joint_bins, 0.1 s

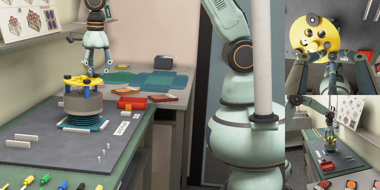R joints -11 18 97 -2 58 125, 480 92 191, 1 0 -100, -40 -92 0, 34, tips 0 -25 146, 22 13 146, -22 13 146. Torso joints 286. Base. Camera 67 1431 465, 17 -95 -24, -98 -18 3

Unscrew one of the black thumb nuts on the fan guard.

129 128 128 129 127 172 62 128 128 128 128 128 128 128 128 128 128 128 128 128
